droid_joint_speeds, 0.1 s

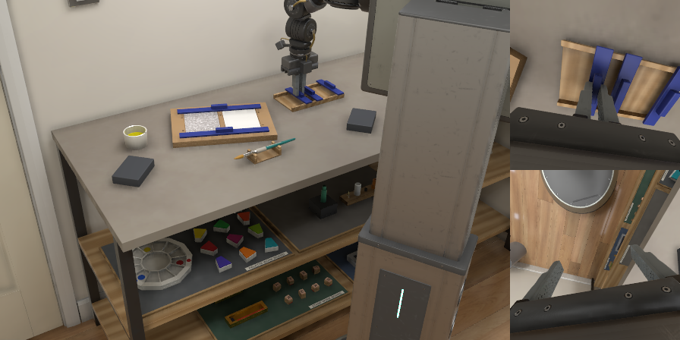R joints 101 -20 -125 113 -50 -4 -142, 314 42 945, 0 0 -100, 0 100 0, 110. L joints 78 12 121 62 59 2 71, 503 552 837, 1 0 -100, 86 -51 1, 11. Torso joints 847. Base. Camera -1079 -151 1661, 73 40 -55, 48 -88 0

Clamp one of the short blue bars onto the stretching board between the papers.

[0.00, 0.00, 0.00, 0.00, 0.00, 0.00, 0.00, 0.00, 0.19, -0.07, -0.14, 0.28, 0.14, 0.00, -0.14, 1.00, 0.000, 0.000, 0.000, 0.00]
